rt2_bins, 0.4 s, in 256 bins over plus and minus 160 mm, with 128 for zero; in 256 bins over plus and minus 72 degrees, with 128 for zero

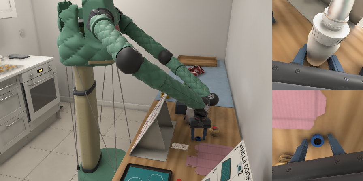R 684 -538 14, 0 0 -100, -100 -7 0, 54. L 650 -354 26, -74 -42 -52, -50 87 0, 49. Base. Camera 440 -1715 774, -9 92 -37, 100 9 -2

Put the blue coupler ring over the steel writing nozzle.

0 128 127 128 128 128 128 203 128 128 128 128 128 128 165 128 128 128
